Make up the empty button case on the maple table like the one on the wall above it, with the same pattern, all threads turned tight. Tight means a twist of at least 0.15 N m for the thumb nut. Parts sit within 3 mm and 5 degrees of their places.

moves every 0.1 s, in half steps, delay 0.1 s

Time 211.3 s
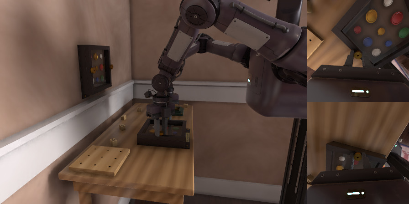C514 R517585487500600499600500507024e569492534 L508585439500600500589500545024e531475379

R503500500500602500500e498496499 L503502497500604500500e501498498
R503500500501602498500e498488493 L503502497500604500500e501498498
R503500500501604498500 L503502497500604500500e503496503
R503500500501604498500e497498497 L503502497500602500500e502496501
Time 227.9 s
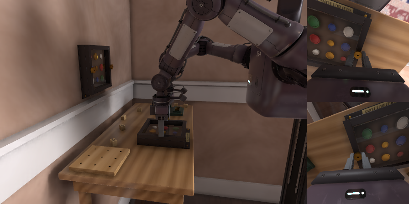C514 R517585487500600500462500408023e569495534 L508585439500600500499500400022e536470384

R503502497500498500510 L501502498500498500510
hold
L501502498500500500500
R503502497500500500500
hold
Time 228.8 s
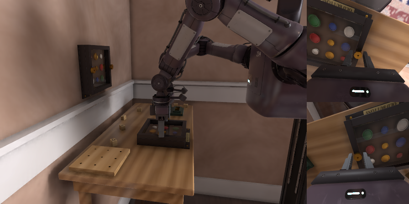C514 R517585487500600500469500405033e569495534 L508585439500600500507500400032e535470384

R501500498500400500500 L503500497502400501500
R503502497500398500500 L501502496502396501500
R501502498500398500500e499476492 L501502498500396500500
R501500498500396500500 L500502500500398500500
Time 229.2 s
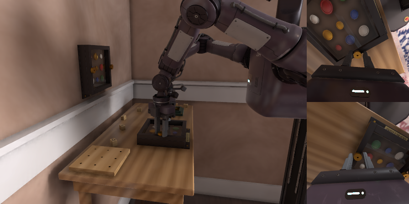C514 R517585487500600500541499409033e569492533 L508585439500600500573500431032e531475379

R501500498502396501500 L501502498500398500500
R501502498499396502500e501476490 L503502497500396500500
R501502498500396500500 L503500497500396500500
R501500498500398500500 L501500498500398500500
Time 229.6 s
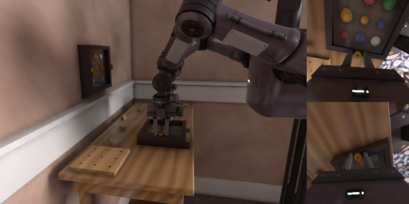C514 R517585487500600499594500465033e569488532 L508585439500600500600500503032e528481376

R501500498500398500500 L501502498500398500500
R501500498500396500500 L501502498500396500500
R501500498500396500500e500492497 L501502498500396500500e494518492
R501502498499396502500 L501502498500398500500
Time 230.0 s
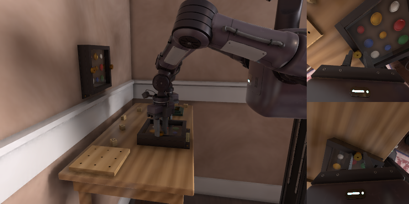C514 R517584487501600500591500541033e568484530 L508585439500600500569500573032e525488373

R501502498499396502500e502500501 L501502498500398500500e497512495
R501500498502396501500 L501500498500396500500e500500500
R501500498502398501500e500496497 L501500498500396500500e502496501
R501500498500398500500 L503502497500396500500e502494504
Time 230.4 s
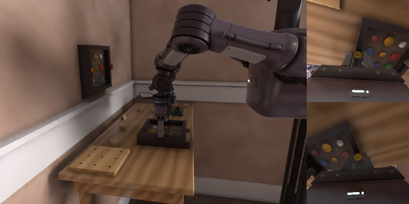C514 R517584487500600500535500594033e569484530 L508584439501600500497500600032e524491372

R503502500500396500500e501494498 L503502497500396500500
R501500498500396500500e500504503 L501500498500398500500e502494501
R501502498500396500500 L501502498500396500500e502494504
R501502498500396500500e500496497 L501502498499396502500e503490505
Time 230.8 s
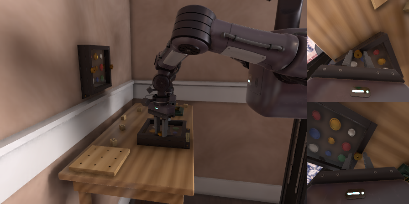C514 R517584487500600500459500591033e569485530 L508584439500600500428500569032e524491371

R503502497500396500500 L501502498500398500500e502496501
R501500498500398500500e500492497 L501500498500398500500e502492501
R501500498500398500500e500502503 L501500498500396500500e500496500
R501502498500396500500 L501502498500396500500e503490503
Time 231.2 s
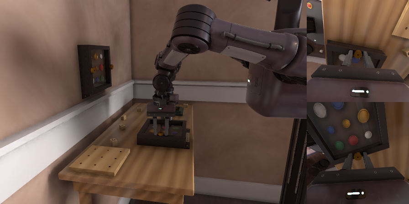C514 R517584487500600500407500536033e569484530 L508584439500600500400500498032e524491372

R501502498500396500500 L501502498500396500500
R501500498500404500500 L501500498500404500500e503490500
R501500498500440500500 L503502497500440500500
R501500498
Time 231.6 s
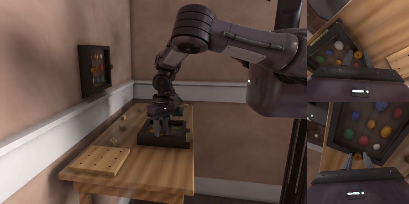C514 R517584487500600500406500465033e569483529 L508584439500600500427500432032e524491372

hold
R501502498500500500500
hold
R501502498500500500468 L501502498500500500468
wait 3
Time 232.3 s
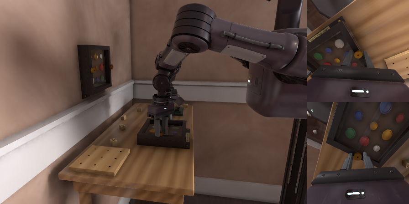C514 R517584487500600500408500461033e569482529 L508584439500600500429500429032e525490372

hold
R501500498
hold
hold
